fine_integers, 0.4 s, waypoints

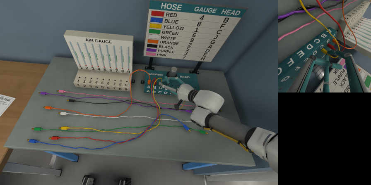R 706 -330 66, 65 52 -55, 43 35 83, 44, tips 0 53 154, 8 14 201, -8 14 201. Base. Camera 236 -191 692, 54 -1 -84, 7 -100 6
70645,-32963,6579,10578,22172,11825,4425,0,5349,15404,769,1400,20102,-754,1424,20088,0,0,0

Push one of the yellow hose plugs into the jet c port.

70852,-32821,6384,10714,22353,11626,3092,0,5358,15391,-555,65,19571,643,-16,19539,13,0,-1
